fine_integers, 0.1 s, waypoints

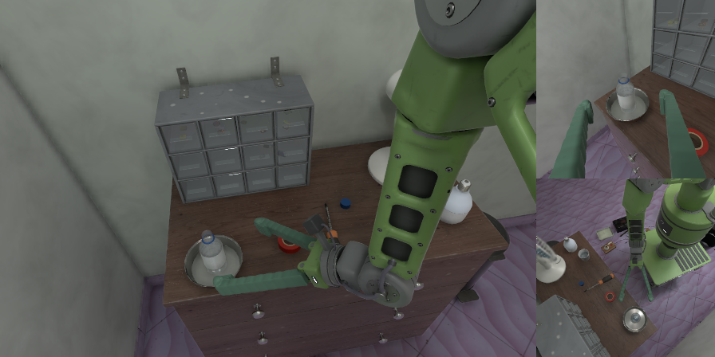R 548 341 145, 35 79 -50, 92 -40 0, 140. Camera 193 227 742, 70 10 -71, 9 -99 -5
54839,34119,14530,-19520,-12751,-11240,14000

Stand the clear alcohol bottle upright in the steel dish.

54754,33717,14729,-19470,-12701,-11198,14000
